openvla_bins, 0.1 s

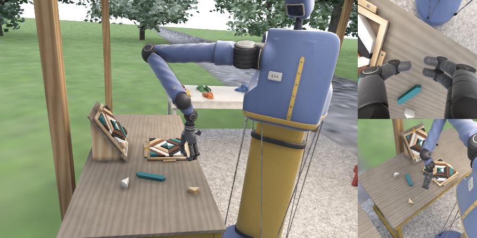R 49 224 1467, -6 94 35, 53 33 -78, 25, tips 0 -24 159, 15 23 160, -15 23 160. Base. Camera 1659, 6 -93 -35

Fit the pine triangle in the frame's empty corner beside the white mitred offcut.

131 135 110 127 137 131 41 128 128 128 128 128 128 128 128 128 128 128 128
